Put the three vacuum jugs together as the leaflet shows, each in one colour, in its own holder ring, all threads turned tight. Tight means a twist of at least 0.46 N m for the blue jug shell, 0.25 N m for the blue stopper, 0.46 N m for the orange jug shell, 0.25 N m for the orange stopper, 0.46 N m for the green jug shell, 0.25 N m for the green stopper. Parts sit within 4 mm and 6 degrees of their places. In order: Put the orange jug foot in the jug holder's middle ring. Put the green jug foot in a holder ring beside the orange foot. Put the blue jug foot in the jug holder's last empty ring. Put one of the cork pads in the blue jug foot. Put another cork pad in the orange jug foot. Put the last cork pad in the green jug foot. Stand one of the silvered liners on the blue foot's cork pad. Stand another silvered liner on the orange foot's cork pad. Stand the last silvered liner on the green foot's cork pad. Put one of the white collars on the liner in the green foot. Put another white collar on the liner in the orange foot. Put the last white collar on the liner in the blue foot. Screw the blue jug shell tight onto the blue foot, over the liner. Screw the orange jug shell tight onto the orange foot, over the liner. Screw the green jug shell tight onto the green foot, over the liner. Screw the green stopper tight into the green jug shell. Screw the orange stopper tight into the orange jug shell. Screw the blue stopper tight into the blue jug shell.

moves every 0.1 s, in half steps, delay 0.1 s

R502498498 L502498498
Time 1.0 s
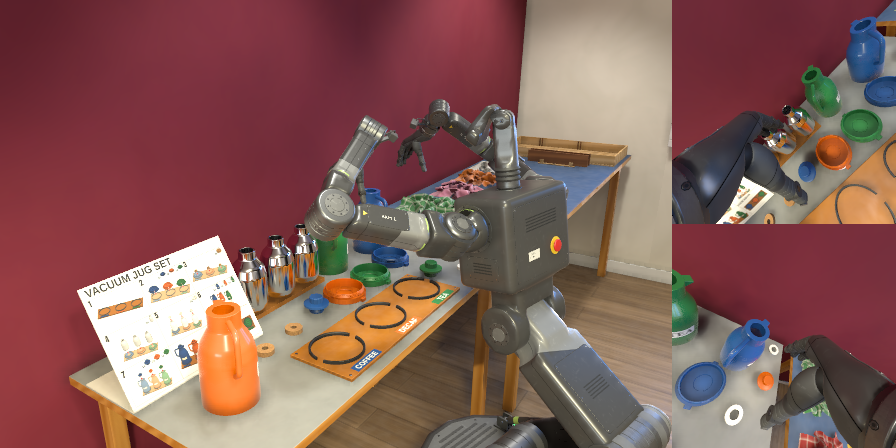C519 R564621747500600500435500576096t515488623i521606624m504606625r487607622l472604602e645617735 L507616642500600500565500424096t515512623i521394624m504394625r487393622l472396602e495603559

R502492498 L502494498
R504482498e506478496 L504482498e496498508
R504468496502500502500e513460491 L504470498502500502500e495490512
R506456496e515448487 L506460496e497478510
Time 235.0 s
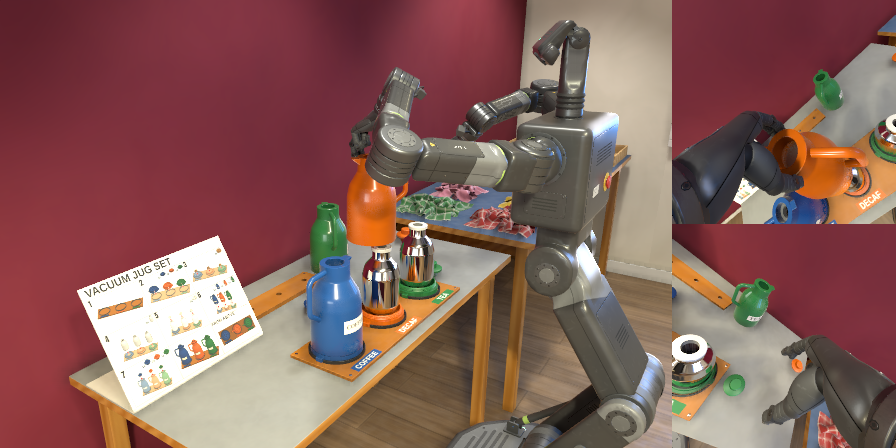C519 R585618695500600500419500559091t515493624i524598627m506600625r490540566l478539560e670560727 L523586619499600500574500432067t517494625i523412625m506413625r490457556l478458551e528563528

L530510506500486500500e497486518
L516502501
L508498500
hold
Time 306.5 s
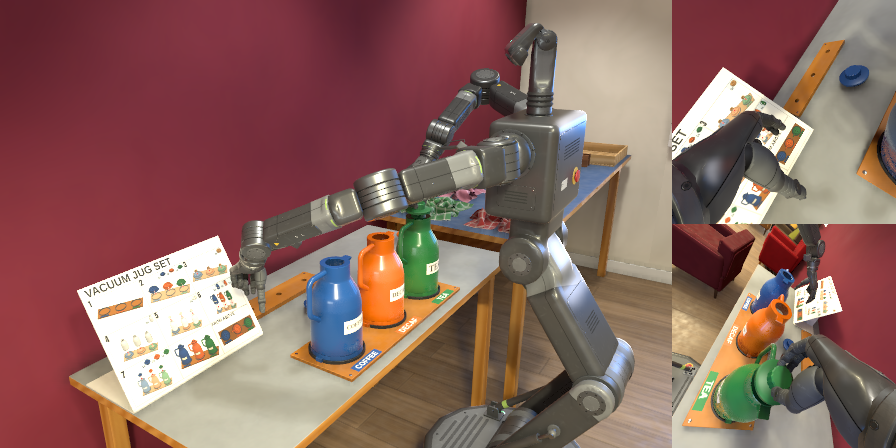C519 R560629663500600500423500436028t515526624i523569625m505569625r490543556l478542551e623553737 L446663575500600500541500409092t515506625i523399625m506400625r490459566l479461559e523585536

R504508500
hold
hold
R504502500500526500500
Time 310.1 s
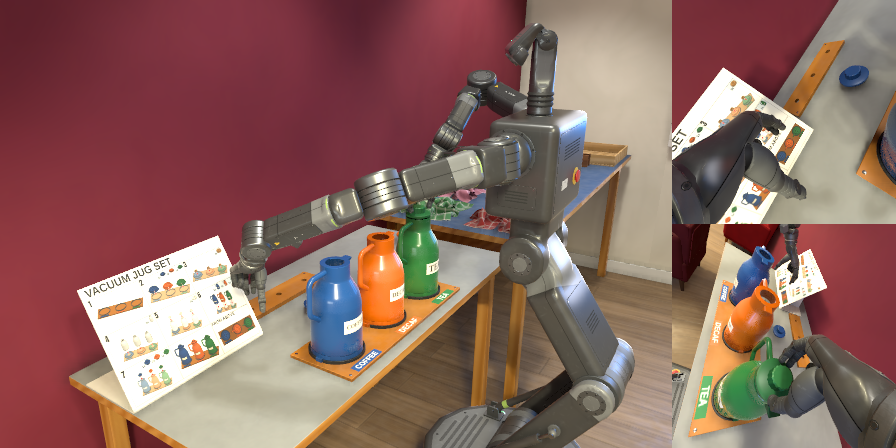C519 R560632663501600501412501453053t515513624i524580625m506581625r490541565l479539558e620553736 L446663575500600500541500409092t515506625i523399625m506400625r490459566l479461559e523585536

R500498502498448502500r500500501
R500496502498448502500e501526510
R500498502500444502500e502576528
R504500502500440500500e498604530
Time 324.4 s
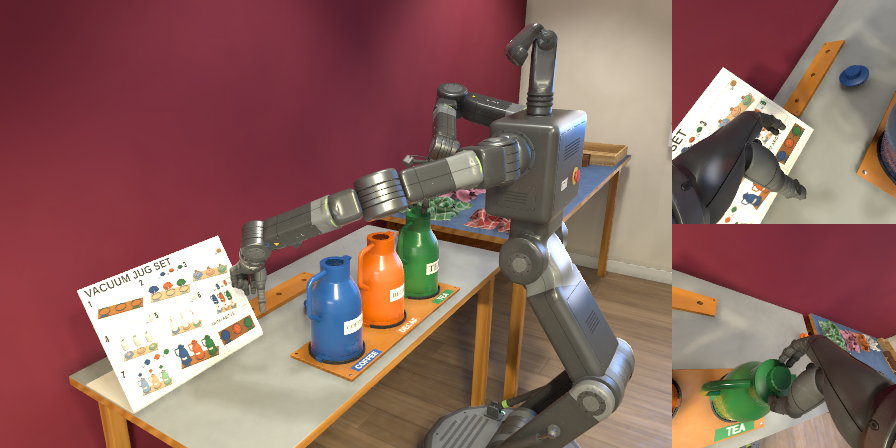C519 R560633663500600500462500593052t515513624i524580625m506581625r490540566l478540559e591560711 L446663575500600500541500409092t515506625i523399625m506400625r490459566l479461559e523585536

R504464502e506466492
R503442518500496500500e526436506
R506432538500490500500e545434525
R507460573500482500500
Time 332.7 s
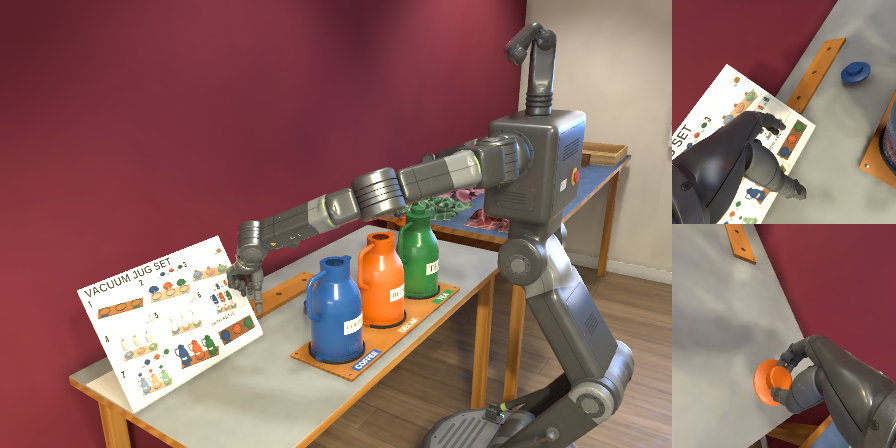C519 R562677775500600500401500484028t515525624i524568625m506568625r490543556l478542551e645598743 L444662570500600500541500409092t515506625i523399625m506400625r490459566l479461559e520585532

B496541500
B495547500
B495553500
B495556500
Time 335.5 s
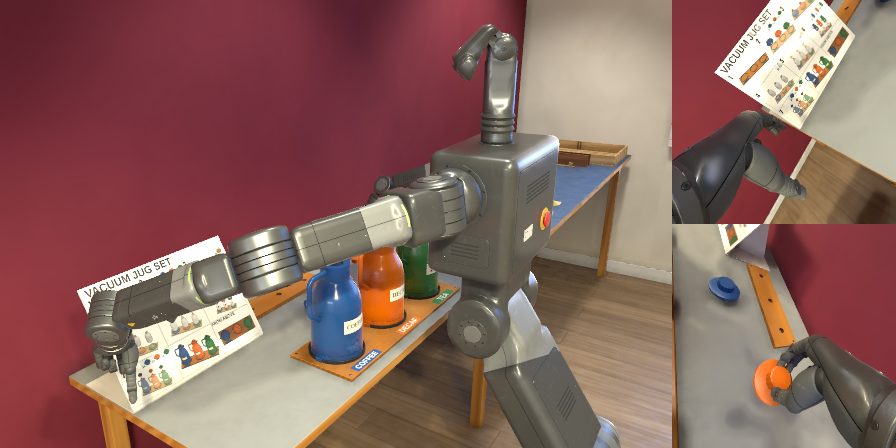C519 R514676693500600500401500484028t515525624i524568625m506568625r490543556l478542551e597598659 L396663487500600500541500409092t515506625i523399625m506400625r490459566l479461559e473585449

R483452451500494500500
R476436432500490500500
R471422418500486500500
R472416410500484500500e505448508
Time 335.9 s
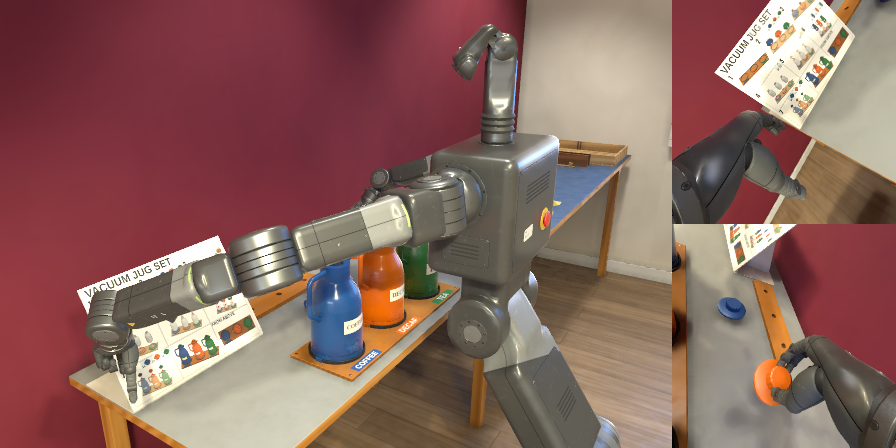C519 R510666681500600501402500479028t515525624i524568625m506568625r490543556l478542551e600593661 L396663487500600500541500409092t515506625i523399625m506400625r490459566l479461559e473585449

R478412406498482500500e504448506
R484410407498480500500e504452504
R496408408498478500500
R506408408498478500500
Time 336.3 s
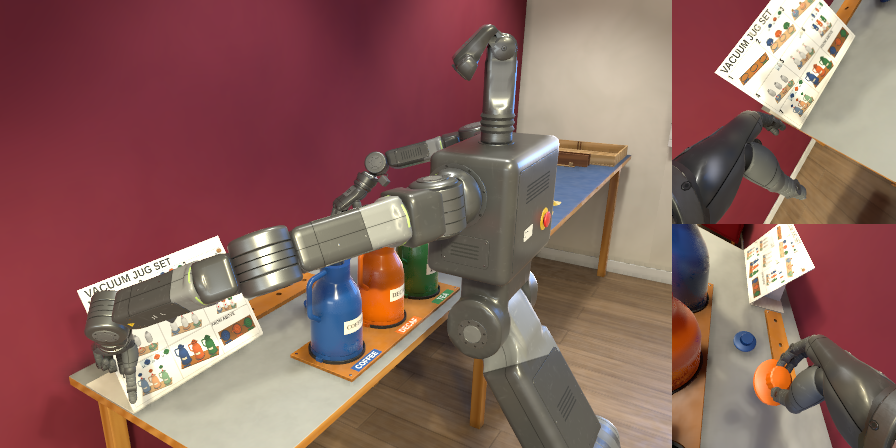C519 R505648662500600501406500466028t515525624i524568625m506568625r490543556l478542551e602582663 L396663487500600500541500409092t515506625i523399625m506400625r490459566l479461559e473585449

R518406409498478500500
R530408412498478500500
R541408416498478500500e530462498
R551410419498478500500e536464498
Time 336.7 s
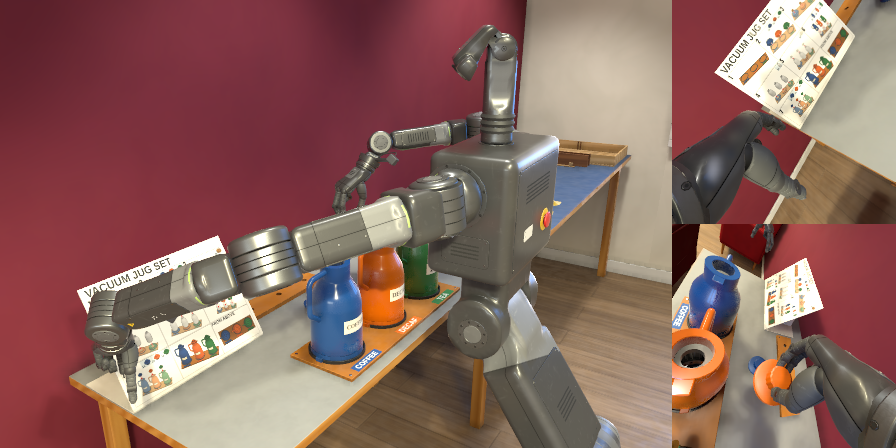C519 R509629643500600500412500452028t515525624i524568625m506568625r490543556l478542551e606575663 L396663487500600500541500409092t515506625i523399625m506400625r490459566l479461559e473585449

R563412422498480500500e542472497
R567420424498482500500e540472495
R567462428498484498500
R558498437498488500500t504540483i497477492
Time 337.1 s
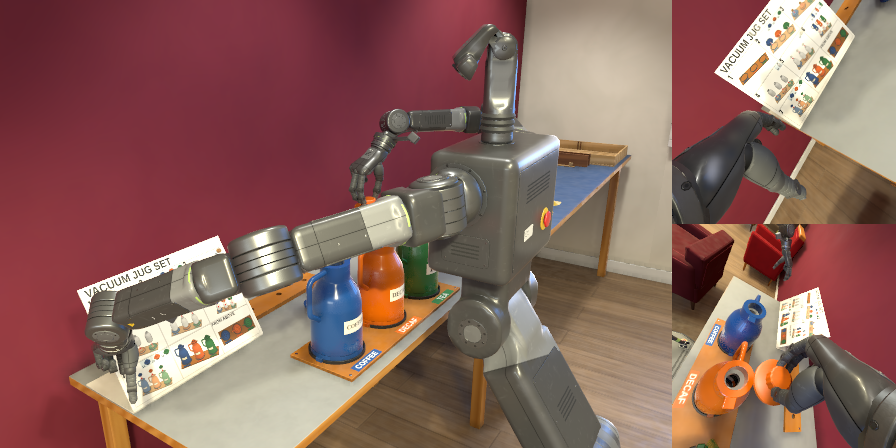C519 R522613627499600500420500440028t515525624i524568625m506568625r490543556l478542551e614568662 L396663487500600500541500409092t515506625i523399625m506400625r490459566l479461559e473585449

R539526460498492500500
R519536483498494500500
R506526496
hold
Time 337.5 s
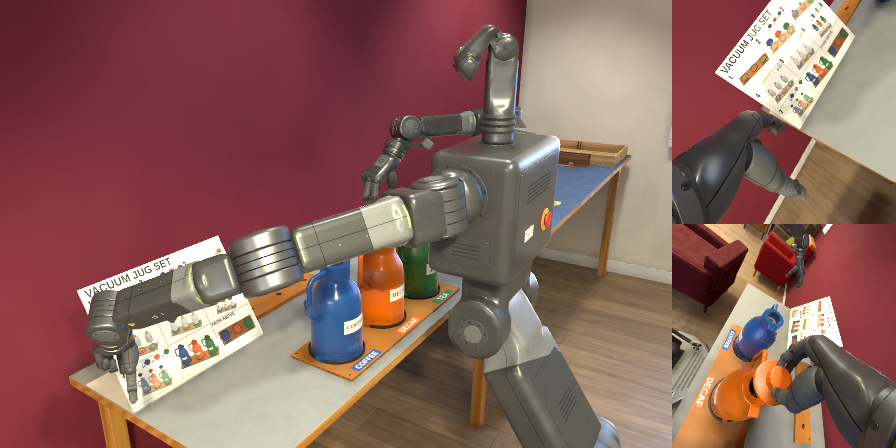C519 R528618620500600500423500436028t515525624i524568625m506568625r490543556l478542551e619570662 L396663487500600500541500409092t515506625i523399625m506400625r490459566l479461559e473585449

hold
hold
hold
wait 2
R502512502
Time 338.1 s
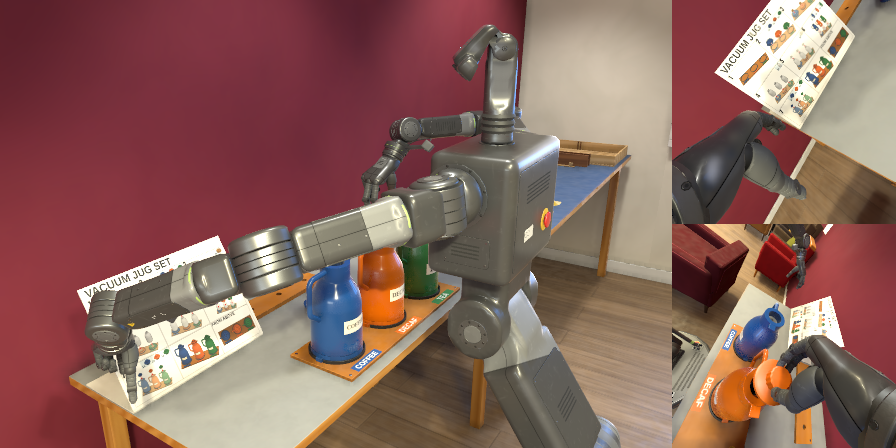C519 R528619620500600500423499436028t515525624i524568625m506568625r490543556l478542551e619570662 L396663487500600500541500409092t515506625i523399625m506400625r490459566l479461559e473585449

R502524502
R502536500
R502540500
R502540500
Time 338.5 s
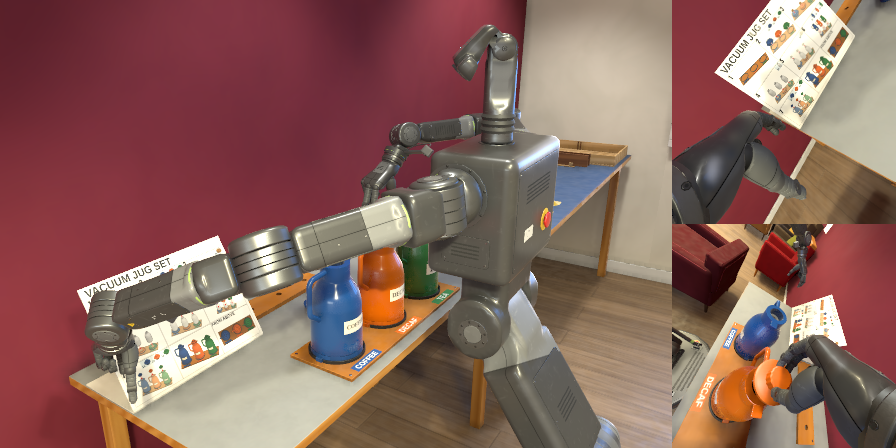C519 R528623620500600499423499436028t515525624i524568625m506568625r490543556l478542551e619572662 L396663487500600500541500409092t515506625i523399625m506400625r490459566l479461559e473585449

R502534500
R502524500
R502518500502500500500
hold
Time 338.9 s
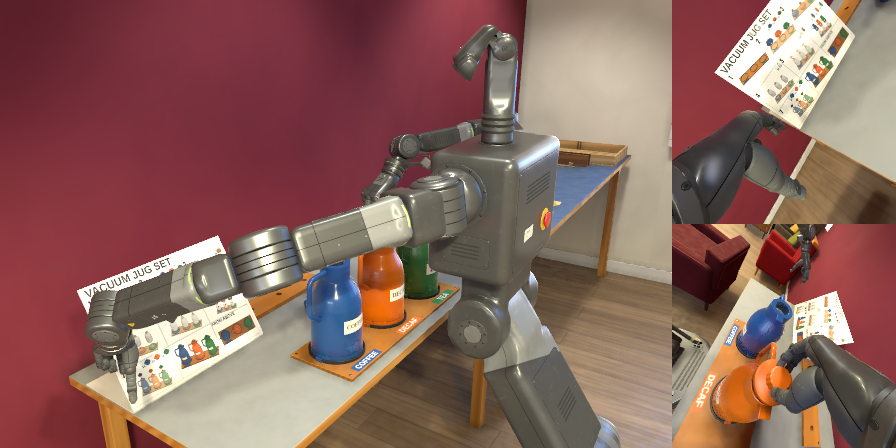C519 R528631620500600499423499436028t515525624i524568625m506568625r490543556l478542551e618575662 L396663487500600500541500409092t515506625i523399625m506400625r490459566l479461559e473585449

hold
hold
R502502502500524500500e506490496
R502502502500548498500
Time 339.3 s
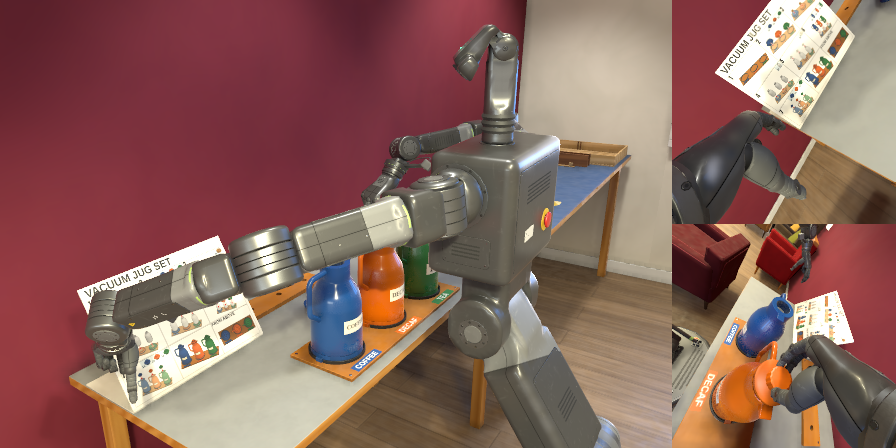C519 R528631620499600500423500436028t515524624i524568625m506568625r490543556l478542551e618575662 L396663487500600500541500409092t515506625i523399625m506400625r490459566l479461559e473585449

R504502502500564498500
R504504502500572500500
R504504502502580500500
R502504502500584498500
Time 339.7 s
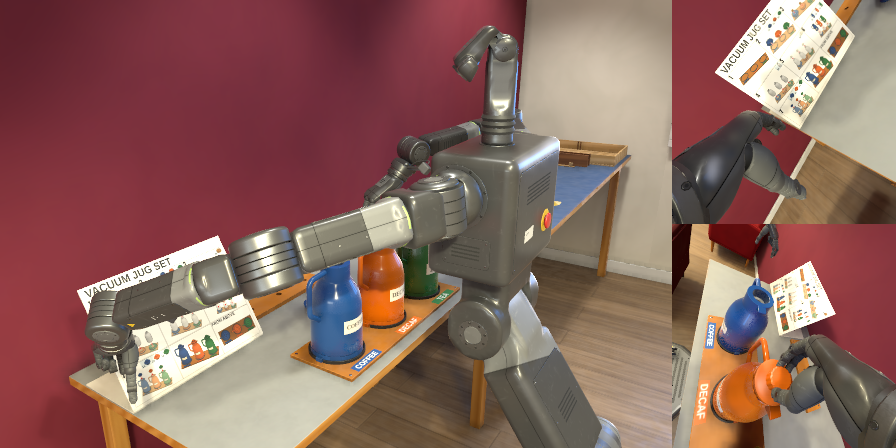C519 R528631620500600500404500471028t514524624i524567625m506568625r490543556l478542551e621573662 L396663487500600500541500409092t515506625i523399625m506400625r490459566l479461559e473585449

R502502504500588500500
R502502504500596500500
R502502504502606500500
R502502504502610500500
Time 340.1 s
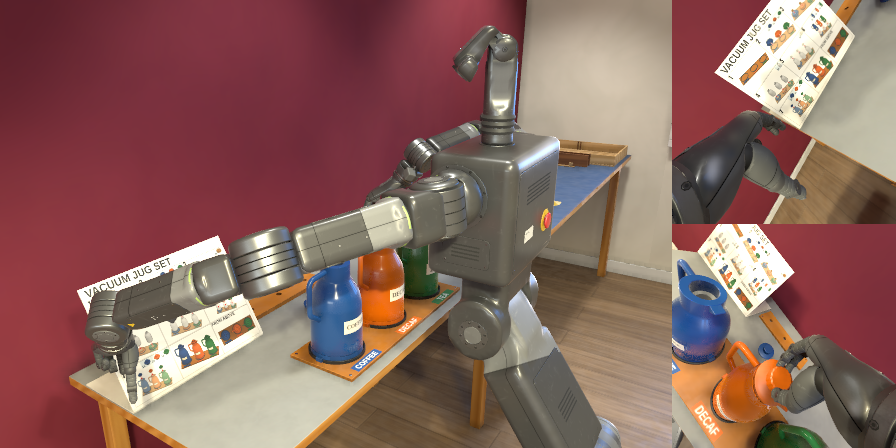C519 R528631620500600500405500531028t514524624i524567625m506568625r490543556l478542551e613574663 L396663487500600500541500409092t515506625i523399625m506400625r490459566l479461559e473585449

R502502504502612500500e363502485
R502502502500612498500e366480472
R504502502500608498500e376446460
R504502502502596498500e400428458
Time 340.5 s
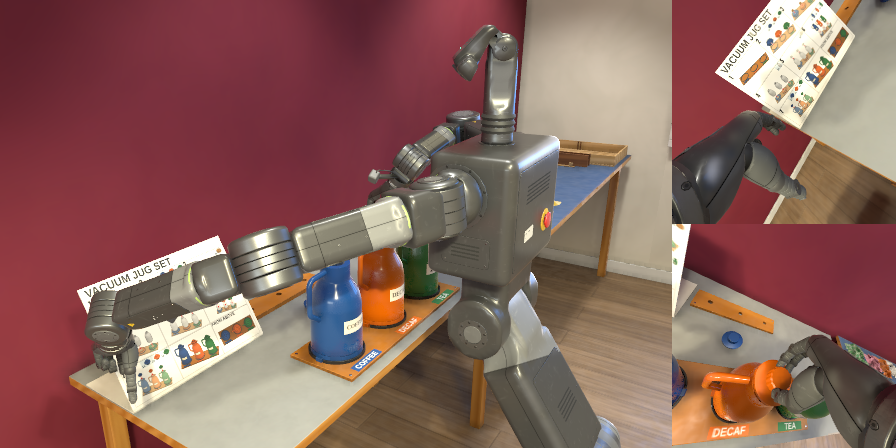C519 R528632620499600499454500589028t513524624i524567625m506568625r490543556l478542551e588573660 L396663487500600500541500409092t515506625i523399625m506400625r490459566l479461559e473585449

R504502502502576498500t507541482e428438459
R504500502502548498500
R504500504500522500500
hold
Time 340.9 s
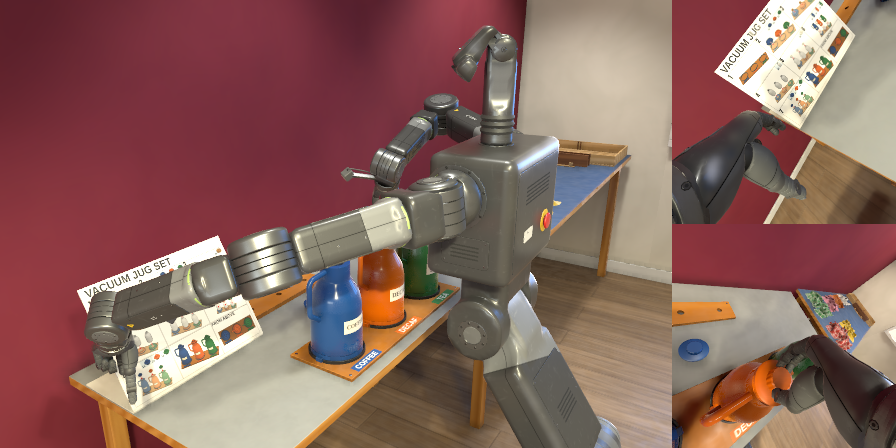C519 R528632620500600501507499600028t513524624i524567625m506568625r490543556l478542551e573562653 L396663487500600500541500409092t515506625i523399625m506400625r490459566l479461559e473585449

R504500502
hold
Rt504528491i498485496m500486495e494494496
R502498502t501507499i499496499m500497499e494484494
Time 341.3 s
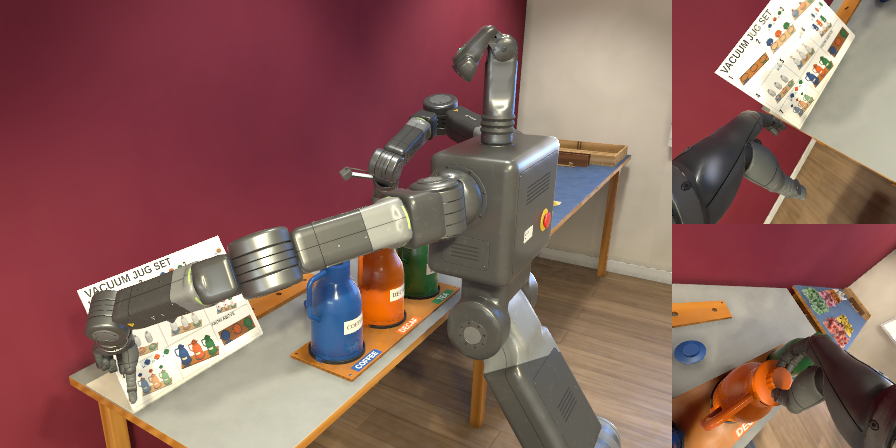C519 R528632620500600500509500600028t514524624i524567625m506568625r490543556l478542551e572562653 L396663487500600500541500409092t515506625i523399625m506400625r490459566l479461559e473585449

Rt500499500i500501500m500501500e495480492
Rt500499500i500502500m500501500
R502498500500494500500t500499500i500502500m500502500e498482494
R502498500500472500500t500499500i500503500m500503500
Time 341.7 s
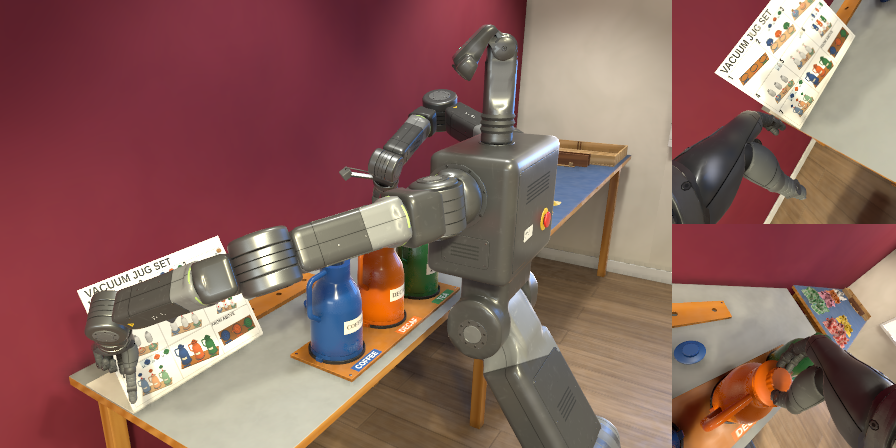C519 R528632620500600500509500600033t513521625i524569625m506569625r490543556l478542551e572559652 L396663487500600500541500409092t515506625i523399625m506400625r490459566l479461559e473585449

R504498502500446500500t501494499i500506500m500507500r500499502l500499501
R504498502500420500500t501490499i500511500m500511500r500496504l501498505
R504498502500402500500t501493500i500508500m500508500r500499505l500499504
R504498500498394500500i500505500r500499503l501498504
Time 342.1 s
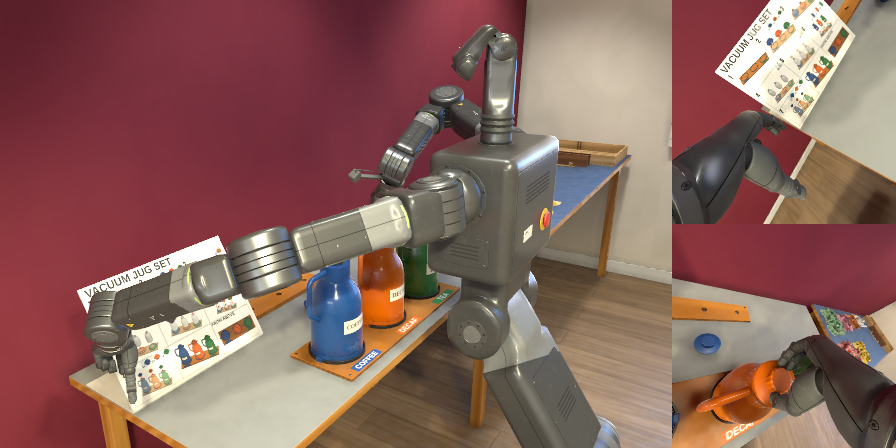C519 R528632620500600500474500597045t514516624i524575626m506576625r490542558l478541552e579557655 L396663487500600500541500409092t515506625i523399625m506400625r490459566l479461559e473585449

R504498500498392500500r500501505l500499504
R504498500500392502500t501501500l501499504e629518520
R502498500500392502500
R502498500498404502500r500500502l500500502
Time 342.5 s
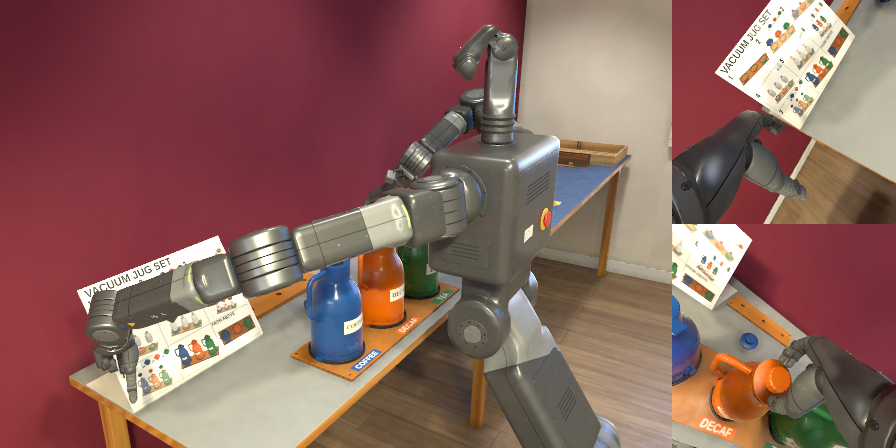C519 R528632620501600500415501552053t515512624i524580626m506581625r490541563l479539558e603560661 L396663487500600500541500409092t515506625i523399625m506400625r490459566l479461559e473585449

R502498502498412500500l500500501
R502498502498420500500r500499501e538494494
R500496502498428502500r500499501
R500498502498434502500e510510501
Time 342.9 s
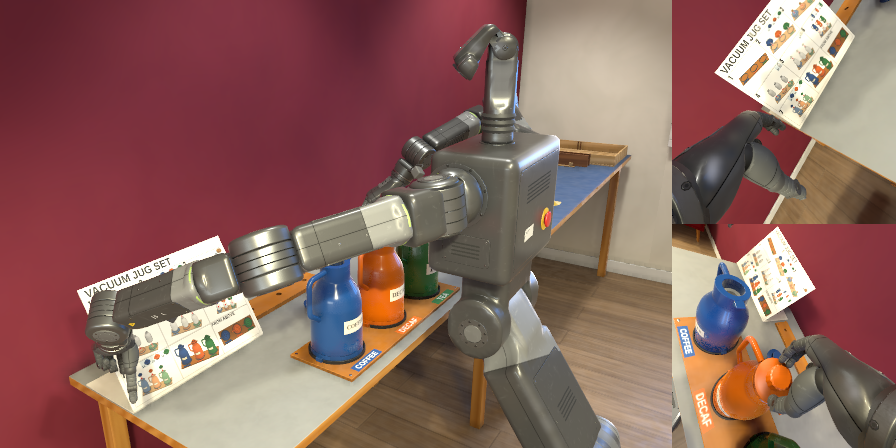C519 R528632620502600501401502490052t515513624i524580626m506581625r490541565l479539560e617561661 L396663487500600500541500409092t515506625i523399625m506400625r490459566l479461559e473585449

R500498502498434502500e502534506
R502500502498428500500e489550509
R502498502500426500500e479556511
R502498500500418500500e463550510
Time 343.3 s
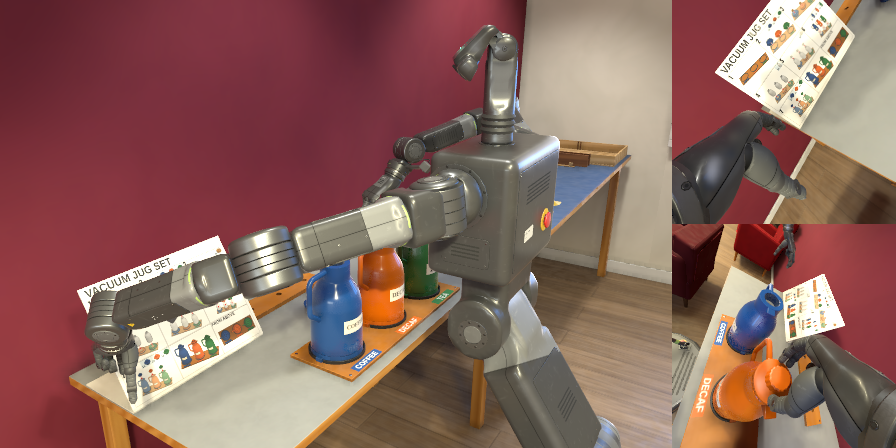C519 R528632620501600501416501445052t515513624i524580626m506581625r490540566l479539560e617566661 L396663487500600500541500409092t515506625i523399625m506400625r490459566l479461559e473585449

R502498500498406500500
R502500500498404500500
R502498500498418502500
R502498500500442502500
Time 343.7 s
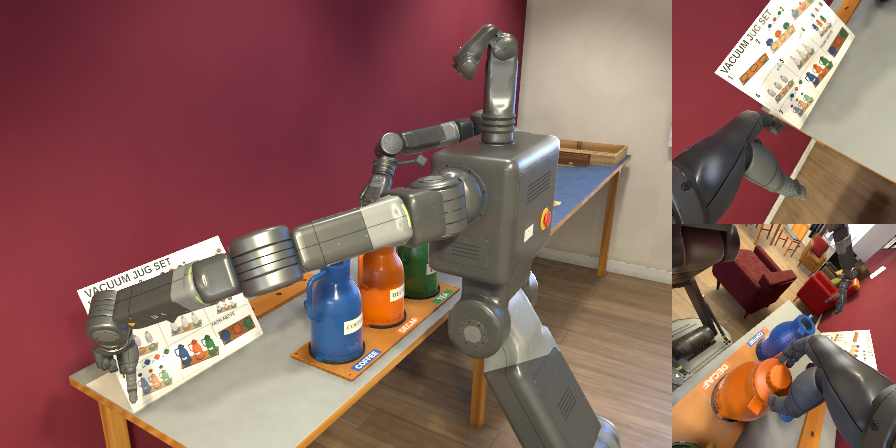C519 R528632620501600500465501406052t515513624i524580626m506581625r490540566l479539560e607574663 L396663487500600500541500409092t515506625i523399625m506400625r490459566l479461559e473585449

R502498500500470500500
hold
hold
hold
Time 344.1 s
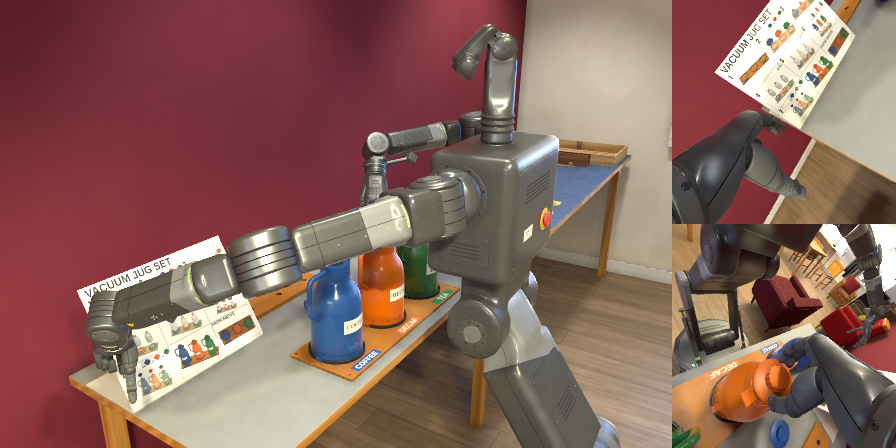C519 R528631620500600500491500400052t515513624i524580626m506581625r490540566l479539560e600575662 L396663487500600500541500409092t515506625i523399625m506400625r490459566l479461559e473585449

Rt500502500i500498500m500498500
Rt500505500i500495500m500495500
Rt500505500i500495500m500495500
Rt500505500i500495500m500495500
Rt500504500i500494500m500495500
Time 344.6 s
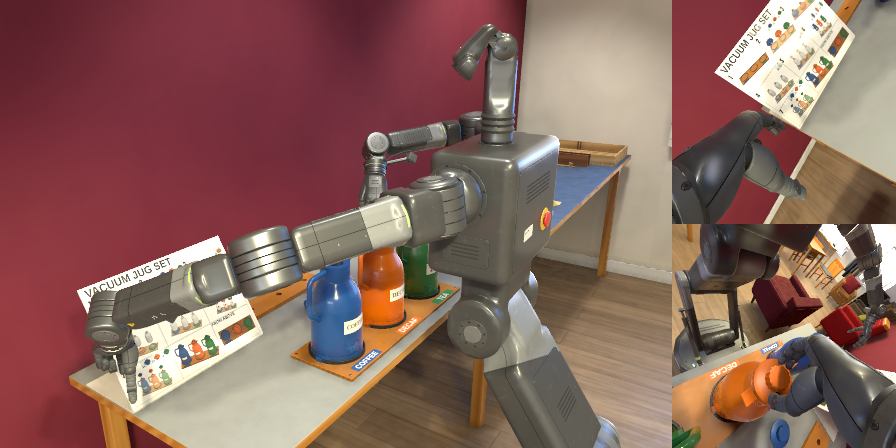C519 R528631620500600500491500400045t515517624i524576626m506576625r490540566l479539560e600575662 L396663487500600500541500409092t515506625i523399625m506400625r490459566l479461559e473585449

Rt500504500i500494500m500495500
Rt500504500i500494500m500495500
Rt500504500i500499500m500495500
Rt500504500m500494500
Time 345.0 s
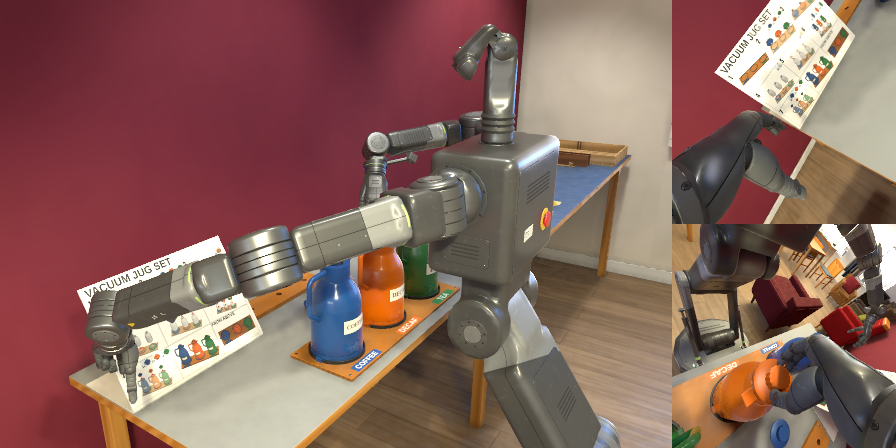C519 R528631620500600500491500400034t515521624i524571626m506571626r490540566l479539560e600575662 L396663487500600500541500409092t515506625i523399625m506400625r490459566l479461559e473585449

R504500502i499496499m500498499
Rt501519495i498487497m500491496r500500498l500500498
Rt502530490i498481495m499485494r500500497l501500497
R504500502500502500500t503533487i498481494m499483493
R504500502500520500500t504534487i498480494m499483493r500500497l501501497
R504502500500542500500t504537484i497478492m500481491r500500497e536494504
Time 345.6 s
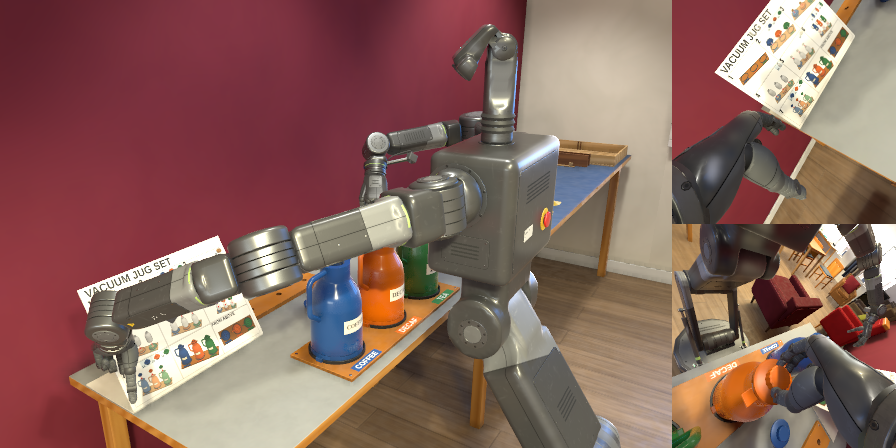C519 R528632620500600500490500400029t515525624i524569626m505568625r490540563l479539557e601575662 L396663487500600500541500409092t515506625i523399625m506400625r490459566l479461559e473585449

R504502502502570500500t505539483i496477492m500480491l500500498
R504502502502592500500r500500497l500500498
R504502502500596502500t507539483l500500498e568478494
R502502502500586502500
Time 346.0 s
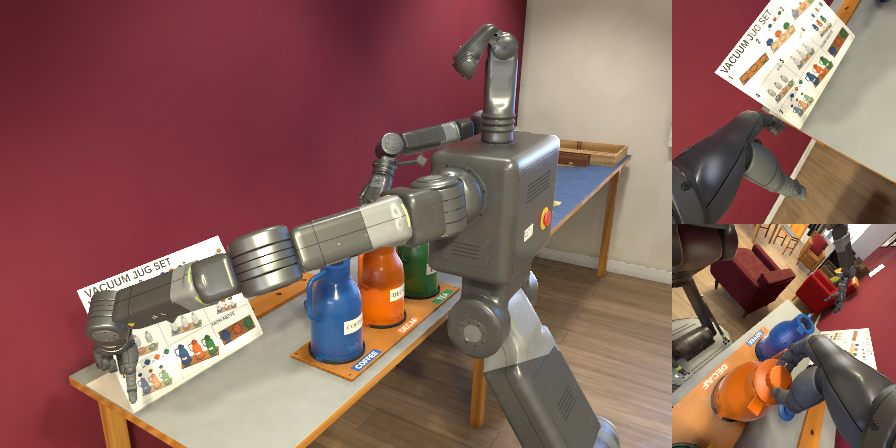C519 R528632620501600501448501415028t513525624i524569625m506569625r490540560l479539554e611573663 L396663487500600500541500409092t515506625i523399625m506400625r490459566l479461559e473585449

R502502502500580500500r500501498l500501498
R502504502500576500500
R502504502502576500500e506480496
R502502500502576500500r499501499l500501499
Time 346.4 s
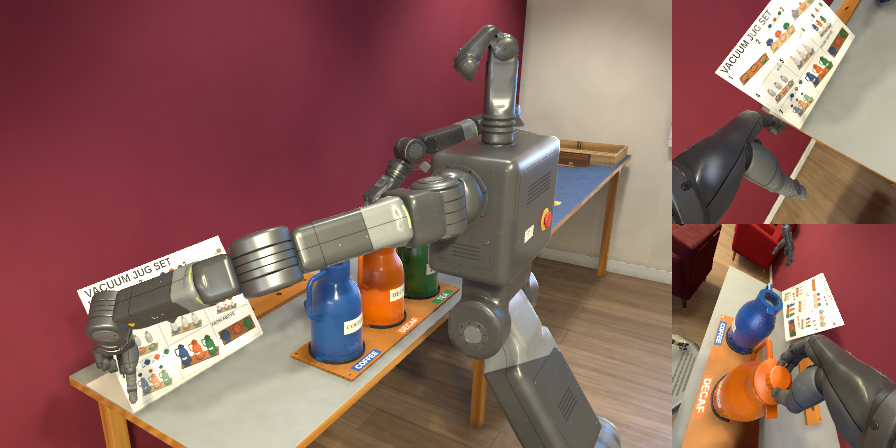C519 R528632620500600500409500458028t514525624i524569625m506568625r491541558l479540552e620570662 L396663487500600500541500409092t515506625i523399625m506400625r490459566l479461559e473585449

R502504500500580500500
R502502502500582500500
R502502502500590500500t507539482r500501499
R500502502502600500500e404490504
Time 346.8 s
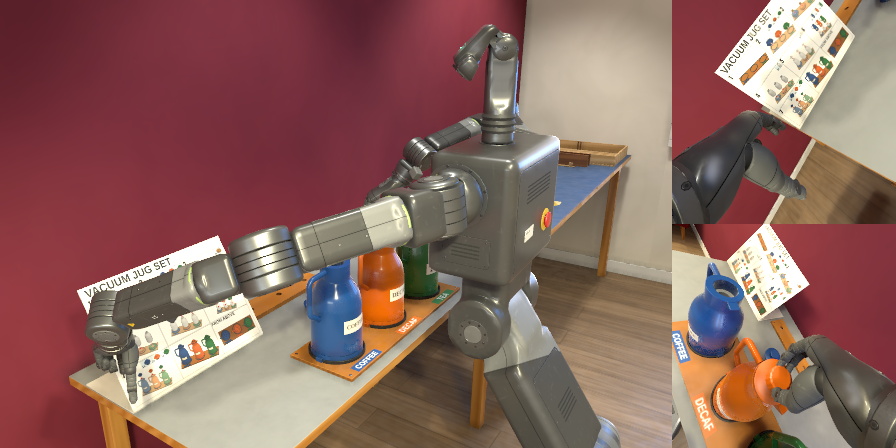C519 R528632620500600500401500511028t514525624i524569625m506568625r490541557l478541551e617568662 L396663487500600500541500409092t515506625i523399625m506400625r490459566l479461559e473585449

R500502502502608500500
R500502502502612500500e363486485
R500502502502612500500
R500502502502610498500e376484466
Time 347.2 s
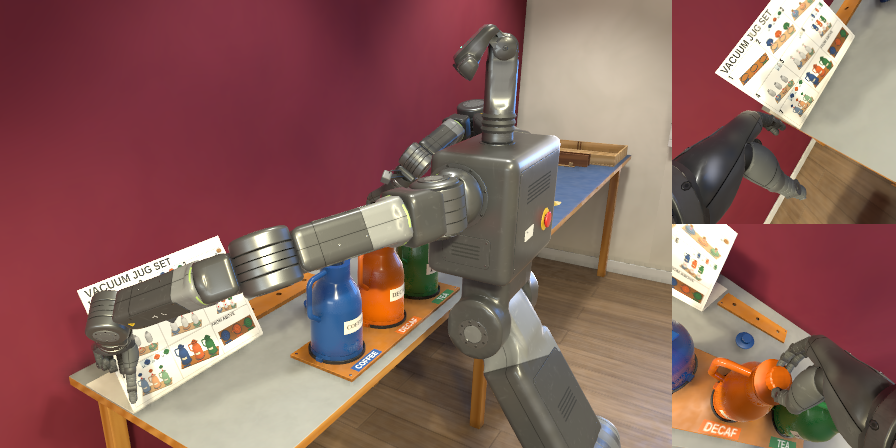C519 R528632620500600499434500575028t514525624i523568625m506568625r490542556l478541551e595566661 L396663487500600500541500409092t515506625i523399625m506400625r490459566l479461559e473585449

R502502502502600498500e394458457
R502500502502580498500e422450459
R502500502502556500500e450458467
R502500502500528500500
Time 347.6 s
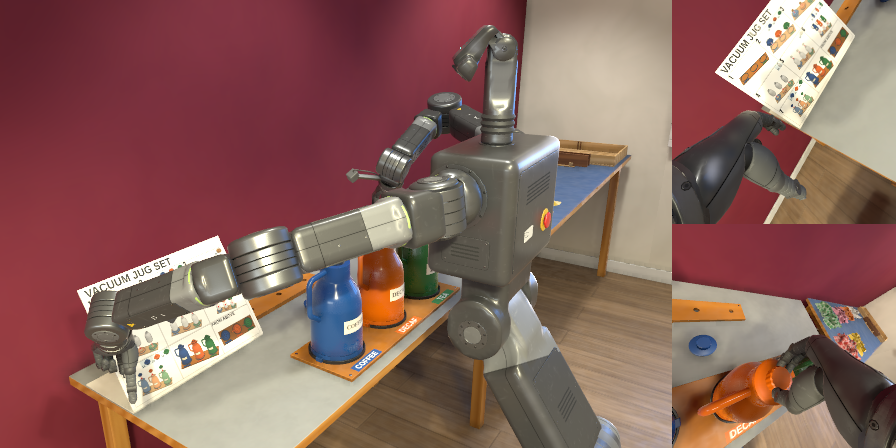C519 R528632620500600500496500600028t513525624i523568625m506568625r490542556l478541551e574560653 L396663487500600500541500409092t515506625i523399625m506400625r490459566l479461559e473585449

Rt509539482r500501499
R502500502500502498500
hold
hold
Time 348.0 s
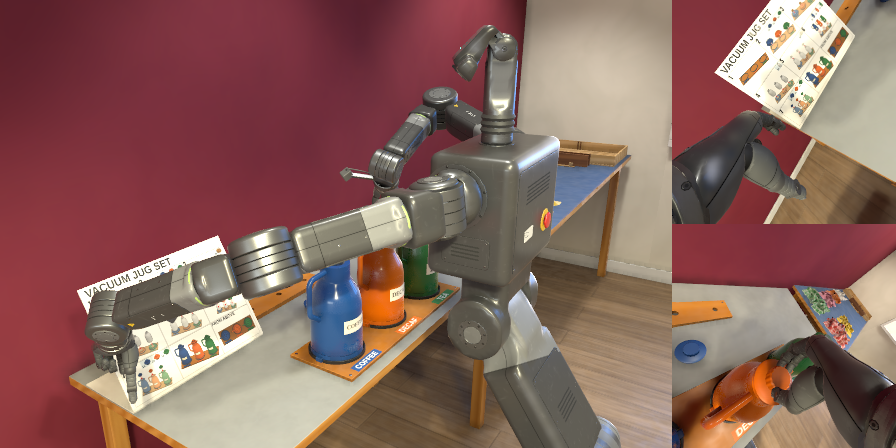C519 R528632620500600500509500600028t515525624i523568625m506568625r490543556l478541551e572557651 L396663487500600500541500409092t515506625i523399625m506400625r490459566l479461559e473585449

R502498502t505532488i498482494m500484493
Rt502513497i499493498m500494498
Rt500499500i500501500m500501500
R502498502500496502500t500499500
R502498502500478500500t500499500i500502500m500502500
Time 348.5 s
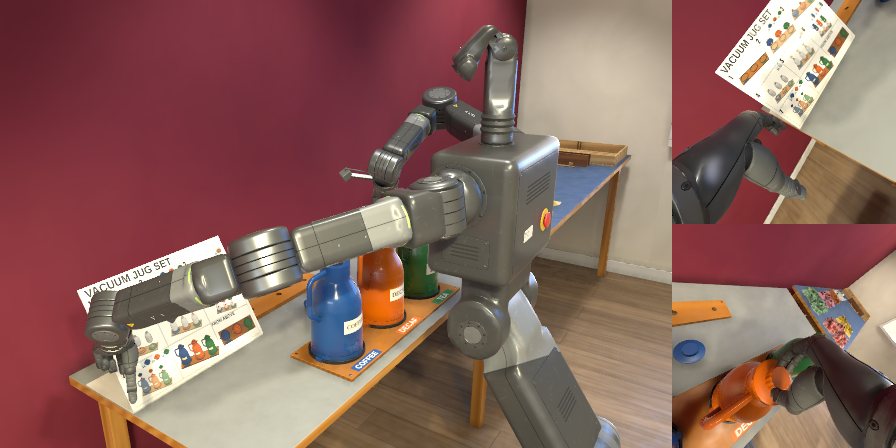C519 R528632620501600500509500600031t515523624i524569625m506568625r490543556l478541551e572557651 L396663487500600500541500409092t515506625i523399625m506400625r490459566l479461559e473585449

R502498502500452500500t500499500i500502500m500502500
R504498502500424500500t501496499i500505500m500505500r500499501l500500501e555492521
R504498500498404500500t500491500i500510500m500510500r500498504l500500503
R506498500498392500500t500490500l500499503e610498533
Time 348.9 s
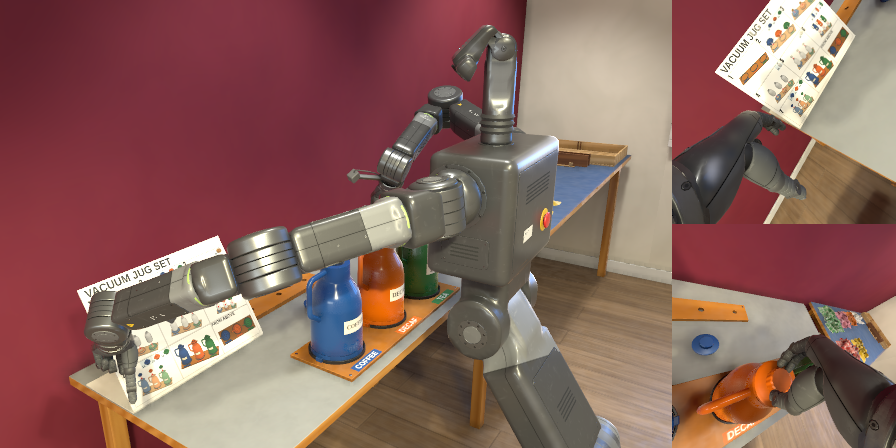C519 R527632620500600500478500598037t515519624i524572625m506571625r490543556l478541551e578556654 L396663487500600500541500409092t515506625i523399625m506400625r490459566l479461559e473585449

R506500500500390500500t500495501i500505500m501506500r500499507l501498506
R504498498500392502500r500499505l500499503e627514522
R502498498498394502500t500502500r500499504l500500503
R502498500498402502500r500500502l500500502e600506502
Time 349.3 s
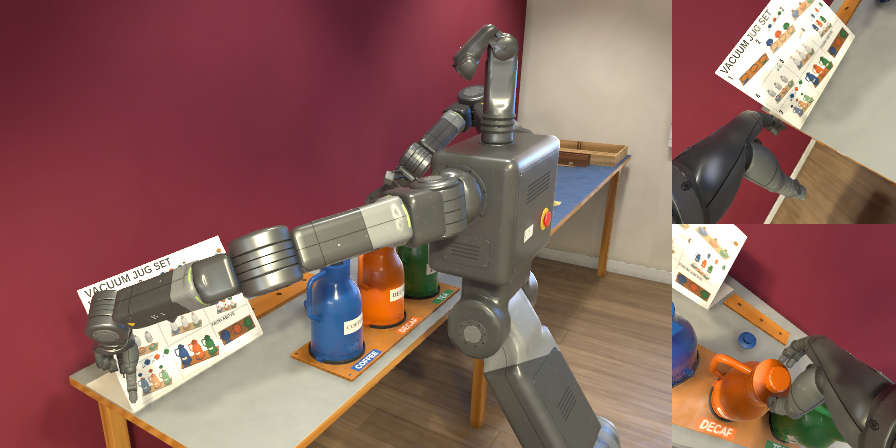C519 R528632620501600501417501555054t515512624i524580625m506580625r490541563l478540557e601558660 L396663487500600500541500409092t515506625i523399625m506400625r490459566l479461559e473585449

R502498502498414500500r500500502
R502498500498422500500e537484492
R500498500498430502500l501500501
R500496502498436502500e510502499
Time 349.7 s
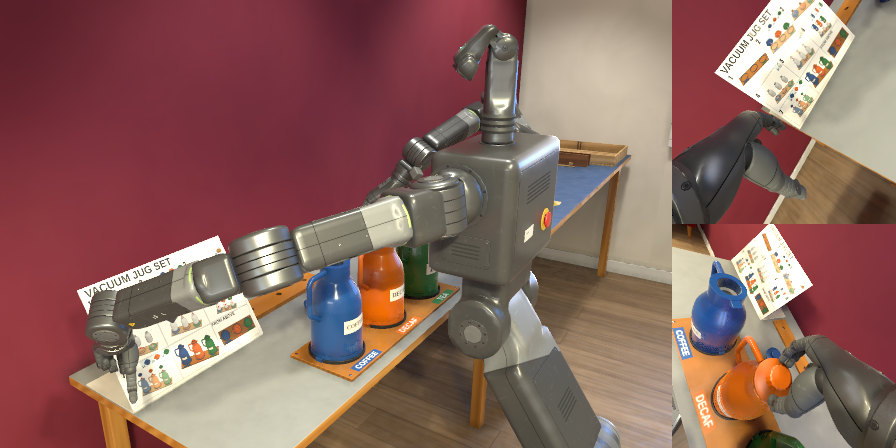C519 R528632620502600501400502494052t515513624i524580625m507580625r490540565l478540559e616557660 L396663487500600500541500409092t515506625i523399625m506400625r490459566l479461559e473585449

R500498504500438502500l500499501e508528506
R502498502500436502500e501548510
R504500502500430500500e489556511
R504498500498424500500e479562513
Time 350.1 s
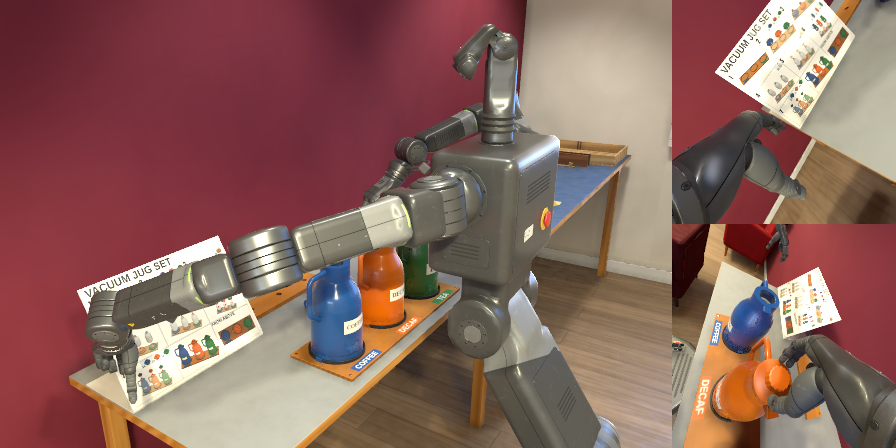C519 R528632620500600501412501452052t515513624i524580625m507580625r490540566l478539560e617561661 L396663487500600500541500409092t515506625i523399625m506400625r490459566l479461559e473585449

R502498500498416500500
R502500500498404500500
R500500500500404500500
R500498500498420502500e434506498
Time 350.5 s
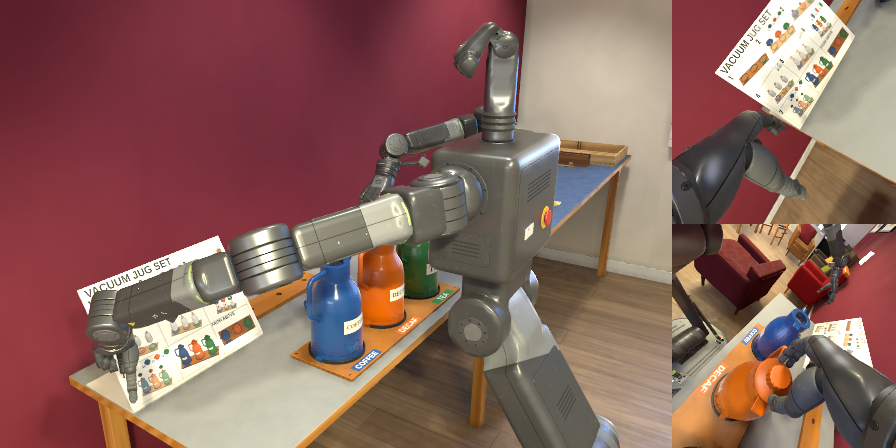C519 R528632620501600501455501411052t515513624i524580625m507580625r490540566l478539560e609570663 L396663487500600500541500409092t515506625i523399625m506400625r490459566l479461559e472584449

R502498500500448500500
R504498500500476500500
hold
hold
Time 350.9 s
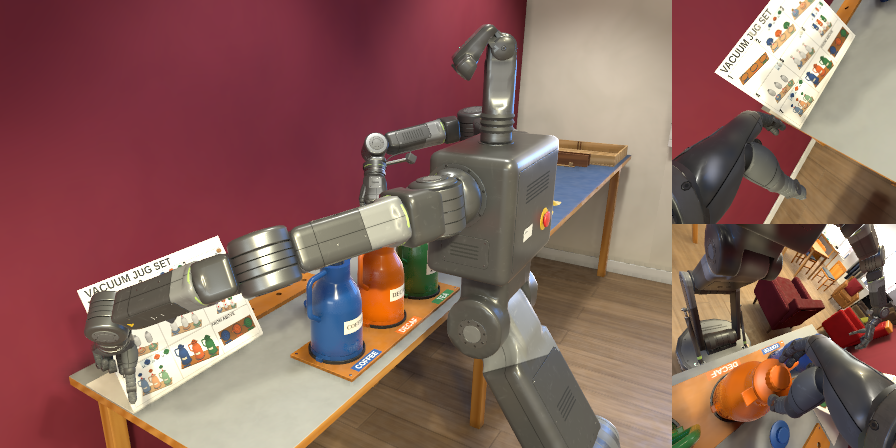C519 R528632620500600500494500400052t515513624i524580625m507580625r490540566l478539560e599571662 L396663487500600500541500409092t515506625i523399625m506400625r490459566l479461559e473585449

hold
Rt500503500i500497500m500497500
Rt500505500i500495500m500495500
Ri500495500
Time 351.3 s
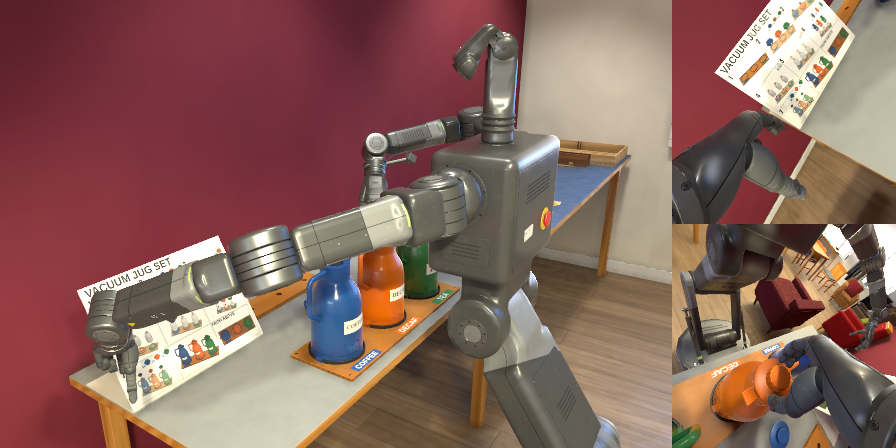C519 R528632620500600500494500400051t515514624i524580625m507580625r490540566l478539560e599571662 L396663487500600500541500409092t515506625i523399625m506400625r490459566l479461559e473585449

Rt500504500i500495500m500495500
Rt500504500i500495500m500495500
Ri500495500m500495500
Rt500503500i500495500m500495500
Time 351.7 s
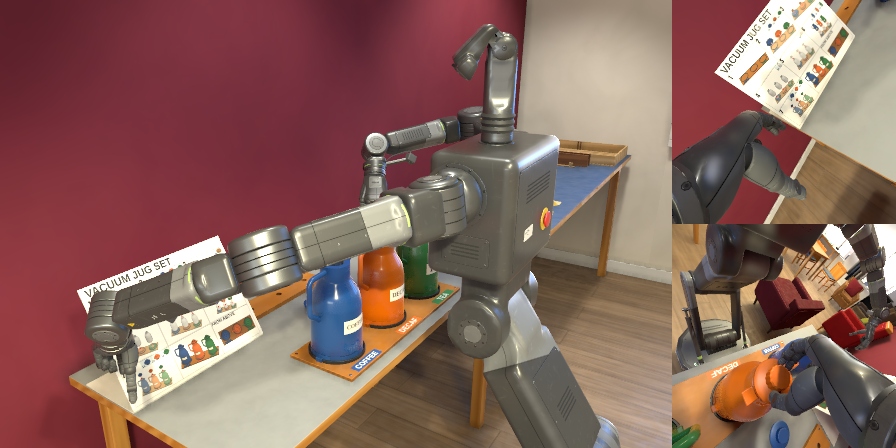C519 R528632620500600500494500400039t515519624i524573625m507573625r490540566l478539560e599571662 L396663487500600500541500409092t515506625i523399625m506400625r490459566l479461559e473585449

Rt500504500i500499500m500495500
Rm500501500
Rt499504500i500501500
Rt500507499i499494499m500495499
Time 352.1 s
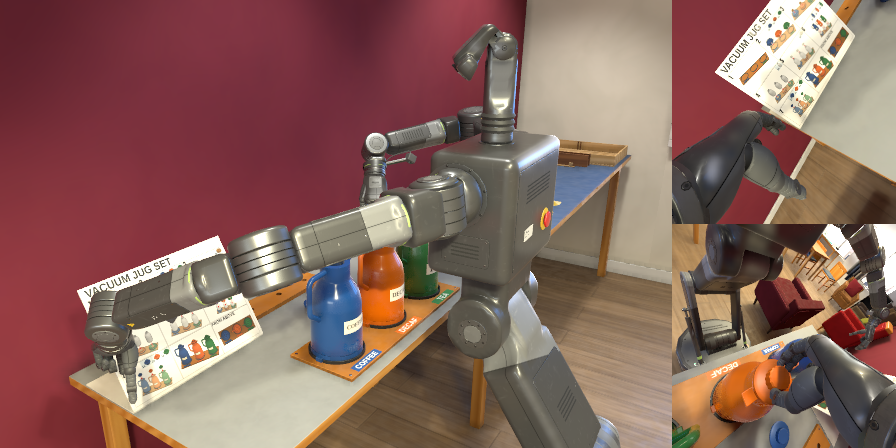C519 R528632620500600500494500400033t516522624i524571626m507570626r490540566l478539560e599571662 L396663487500600500541500409092t515506625i523399625m506400625r490459566l479461559e473585449

Rt502522493i498485496m499486495r500501498l501501498
Rt503528490i498481495m499483494r500500497
Ri498483495l501501497
R504498500500502500500t503528490i498483495m500484494r500500497
R504500500500520500500r500500497l500500498
